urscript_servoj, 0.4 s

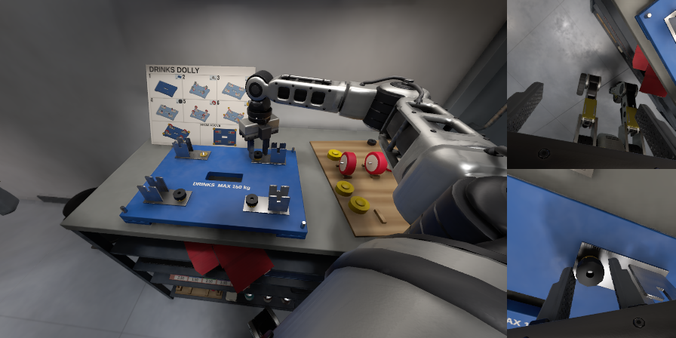R joints 87 57 -86 91 89 -91 41, 478 -315 922, 0 0 -100, -12 -99 0, 41. L joints 120 48 -89 112 118 -103 67, 359 179 1109, 0 0 -100, 0 -100 0, 110. Torso joints 379. Base. Head -34 42. Camera 109 -47 1259, 62 -42 -67, -56 -83 0
servoj([1.5197, 0.9946, -1.5067, 1.5915, 1.5470, -1.5895, 0.7161]) # right
rq_move(161) # right
servoj([2.0986, 0.8326, -1.5573, 1.9482, 2.0593, -1.8047, 1.1768]) # left
rq_move(0) # left
set_torso([0.379])
set_base([0.000, 0.000, 0.0000])
set_head([-0.5932, 0.7313])

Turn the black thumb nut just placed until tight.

servoj([1.5426, 0.9919, -1.5266, 1.5874, 1.5603, -1.5929, -0.1988]) # right
servoj([2.1053, 0.8294, -1.5536, 1.9387, 2.0665, -1.8134, 1.1746]) # left
set_torso([0.375])
set_base([0.000, 0.000, -0.0001])
